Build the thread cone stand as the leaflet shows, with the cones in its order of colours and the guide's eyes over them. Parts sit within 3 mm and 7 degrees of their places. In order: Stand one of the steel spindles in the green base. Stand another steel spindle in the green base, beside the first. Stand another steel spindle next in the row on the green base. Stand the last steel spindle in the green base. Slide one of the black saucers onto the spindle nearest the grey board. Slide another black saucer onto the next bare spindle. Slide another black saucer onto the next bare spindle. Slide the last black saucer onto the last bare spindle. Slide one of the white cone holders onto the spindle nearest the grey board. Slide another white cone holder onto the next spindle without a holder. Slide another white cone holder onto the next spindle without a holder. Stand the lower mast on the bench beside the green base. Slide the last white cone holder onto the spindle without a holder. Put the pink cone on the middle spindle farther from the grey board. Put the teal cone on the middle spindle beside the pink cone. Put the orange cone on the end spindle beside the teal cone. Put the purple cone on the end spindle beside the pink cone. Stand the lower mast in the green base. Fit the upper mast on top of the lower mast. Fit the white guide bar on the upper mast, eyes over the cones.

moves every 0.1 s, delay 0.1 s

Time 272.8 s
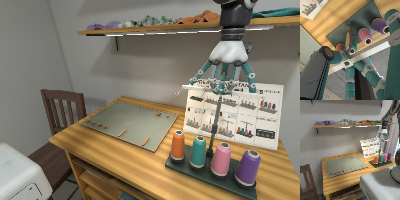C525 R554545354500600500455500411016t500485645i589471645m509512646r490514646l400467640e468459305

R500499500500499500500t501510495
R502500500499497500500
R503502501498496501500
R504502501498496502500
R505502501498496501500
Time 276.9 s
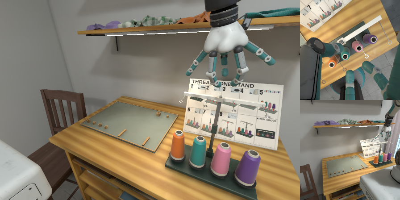C525 R552532346530594514466524409050t500468646i612464629m519527647r480527647l388464630e447442292

R495492494504500492500
R497496497502500496500
hold
R500500499
hold
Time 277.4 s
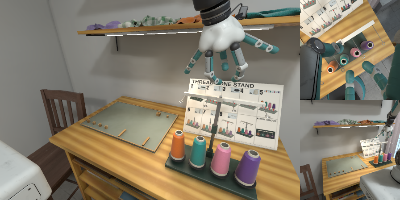C525 R550529344542589520469534411050t500468646i613463629m519527647r480527647l388463629e439439288

hold
hold
hold
hold
hold
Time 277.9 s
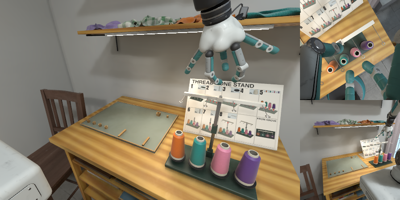C525 R550529344541589520469534411050t500468646i613463629m519527647r480527647l388463629e439439288

hold
hold
hold
hold
hold
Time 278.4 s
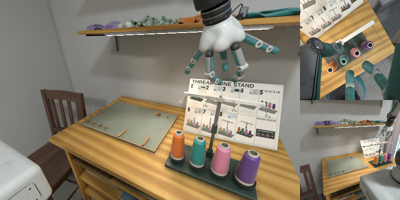C525 R550529344541589520469534411050t500468646i613463629m519527647r480527647l388463629e439439288

done
